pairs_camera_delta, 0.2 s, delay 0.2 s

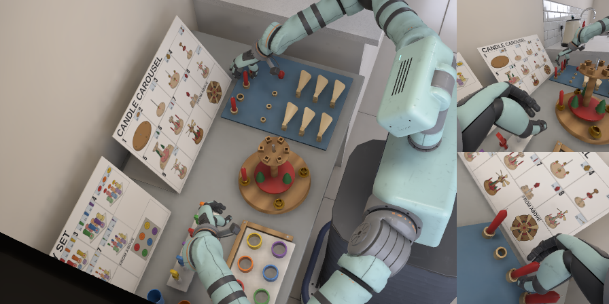R 53 -234 1906, 8 45 89, -99 -6 12, 30, tips 12 18 105, 18 61 105, 4 60 105. L -9 156 1571, 56 3 83, 59 69 -42, 16, tips 13 -25 105, 18 -54 105, 3 -53 105. Base. Camera 2453, -8 -46 -89

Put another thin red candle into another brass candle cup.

R: position x=+2 y=+12 z=+23 rotation rx=+0.1 ry=-0.1 rz=+0.1 grip=-9 thumb thumb_x=+0 thumb_y=+5 thumb_z=+0 index index_x=+0 index_y=-4 index_z=+0 middle middle_x=+0 middle_y=-4 middle_z=+0 | L: position x=+0 y=+0 z=+0 grip=+1 index index_x=+0 index_y=+1 index_z=+0 middle middle_x=+0 middle_y=+0 middle_z=+0 | base forward=+0 left=+0 turn_left=+0.0
